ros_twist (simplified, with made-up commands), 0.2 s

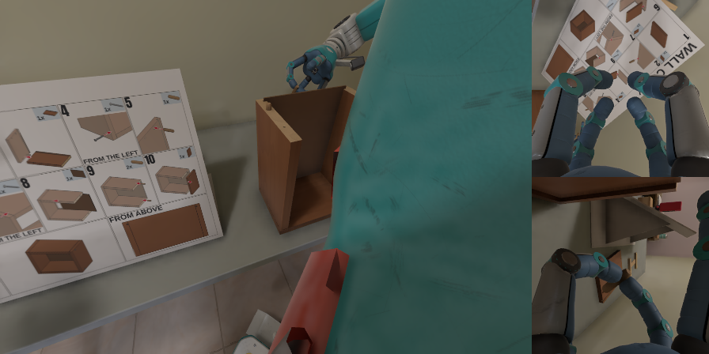R 285 -487 189, 23 90 -36, 84 1 55, 3, tips 0 -8 111, 80 0 120, 0 9 110, -89 0 114. L 441 127 342, 38 -44 -82, 76 65 1, 23, tips 0 18 123, 18 0 123, 0 -18 123, -18 0 123. Base. Head -60 45. Camera 117 -70 354, 36 -61 -71, -86 -51 0

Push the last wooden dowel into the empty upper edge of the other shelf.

right_twist: {linear: {x: -0.036, y: -0.010, z: 0.030}, angular: {x: 0.32, y: 0.24, z: -0.45}}
right_gripper: {position: 0.000}
right_thumb: {thumb_x: 0.000, thumb_y: 0.000, thumb_z: 0.000}
right_index: {index_x: 0.000, index_y: 0.000, index_z: 0.000}
right_middle: {middle_x: 0.000, middle_y: 0.000, middle_z: 0.000}
right_ring: {ring_x: 0.000, ring_y: 0.000, ring_z: 0.000}
left_twist: {linear: {x: 0.000, y: 0.000, z: 0.000}, angular: {x: 0.00, y: 0.00, z: 0.00}}
left_gripper: {position: 0.023}
left_thumb: {thumb_x: 0.000, thumb_y: 0.000, thumb_z: 0.000}
left_index: {index_x: 0.000, index_y: 0.000, index_z: 0.000}
left_middle: {middle_x: 0.000, middle_y: 0.000, middle_z: 0.000}
left_ring: {ring_x: 0.000, ring_y: 0.000, ring_z: 0.000}
cmd_vel: {linear: {x: 0.000, y: 0.000}, angular: {z: 0.00}}
head: {pan: 0.00, tilt: 0.00}
